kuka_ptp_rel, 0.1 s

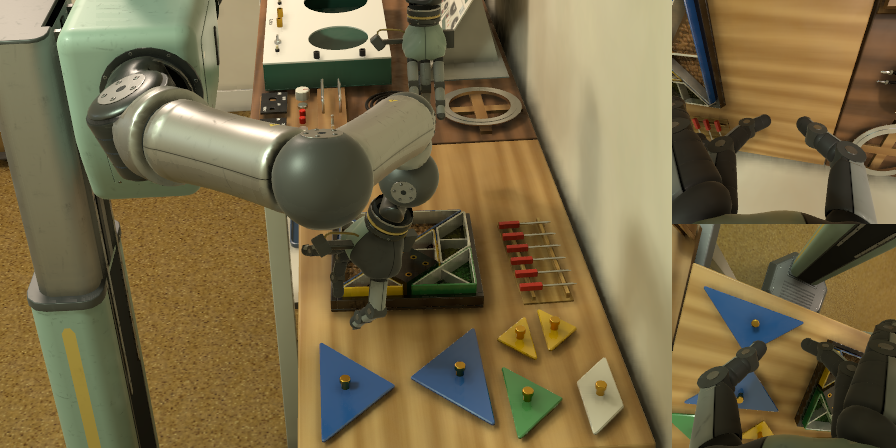R joints 111 54 -118 132 -72 24 50, 315 -216 135, -35 12 -93, -39 88 26, 40, tips 0 -30 145, 23 100 131, 0 28 146, -23 100 131. L joints 113 66 -115 109 -78 14 41, 475 348 154, -1 -16 -99, 3 99 -16, 29, tips 0 24 145, 23 -103 129, 0 -23 146, -23 -97 134. Torso joints 772. Camera 306 -1386 1036, 0 84 -55, 100 -3 -4

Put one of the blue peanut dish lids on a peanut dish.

R: PTP_REL {A1 1.73, A2 -1.04, A3 -1.72, A4 0.26, A5 -0.07, A6 0.12, A7 0.13}
R: GRIP(39.8)
L: GRIP(29.5)
